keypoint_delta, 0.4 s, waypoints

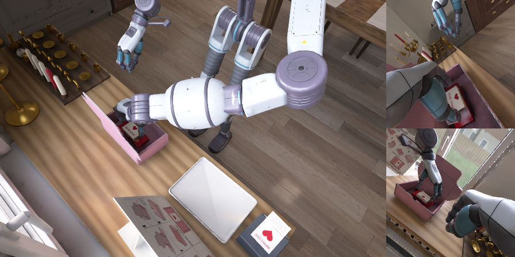R -209 792 814, -12 98 -17, -56 -21 -80, 0, tips 21 48 153, 30 68 154, 6 64 155. L -183 874 584, -5 100 -3, 70 1 -71, 84, tips 21 -6 154, 30 -110 155, 6 -110 154. Camera 1720, 5 83 55, 100 -6 0

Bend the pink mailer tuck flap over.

R499494497t502517494i499489496m501495497 L539417462500513545460483504t500501500i500500500m500500500
